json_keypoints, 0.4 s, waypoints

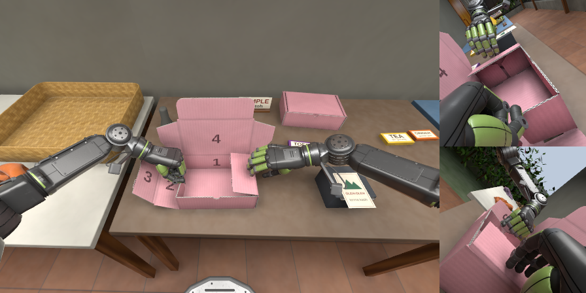R 433 -121 89, 16 50 -85, -10 87 49, 36, tips 15 20 124, 21 70 124, 4 73 125, -13 73 122, -28 76 109. L 434 126 49, -16 -28 -95, -4 96 -28, 0, tips 35 -65 102, 20 -42 64, 6 -40 64, -10 -38 58, -22 -37 54. Base. Head 0 49. Camera 99 -1 594, 66 0 -75, 0 -100 0
{"right": {"points": [413.7, -180.1, 191.8, 435.2, -145.0, 75.7, 429.9, -96.2, 103.1], "thumb": [15.1, 20.5, 124.1], "index": [21.0, 70.2, 124.5], "middle": [4.1, 73.2, 125.1], "ring": [-12.6, 73.5, 121.9], "little": [-27.8, 75.5, 109.1]}, "left": {"points": [452.8, 160.1, 162.6, 433.4, 135.7, 46.2, 434.1, 116.5, 51.9], "thumb": [34.7, -64.7, 102.0], "index": [20.3, -41.9, 63.6], "middle": [5.6, -40.2, 63.9], "ring": [-9.9, -38.1, 58.4], "little": [-21.9, -37.4, 54.4]}, "base": [0.0, 0.0, 0.000], "head": [0.002, 0.850]}

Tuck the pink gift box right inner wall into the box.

{"right": {"points": [419.4, -151.1, 165.9, 445.7, -141.4, 45.5, 441.8, -85.3, 63.7], "thumb": [15.2, 20.2, 124.1], "index": [21.0, 75.2, 125.5], "middle": [4.4, 73.3, 124.9], "ring": [-12.7, 73.4, 121.9], "little": [-27.6, 76.2, 109.3]}, "left": {"points": [451.6, 159.9, 156.6, 431.3, 136.5, 40.2, 432.0, 117.2, 45.7], "thumb": [35.4, -61.1, 105.9], "index": [20.4, -41.8, 63.7], "middle": [5.7, -40.2, 63.8], "ring": [-9.9, -37.1, 58.4], "little": [-21.3, -37.3, 54.8]}, "base": [0.1, 0.0, 0.000]}
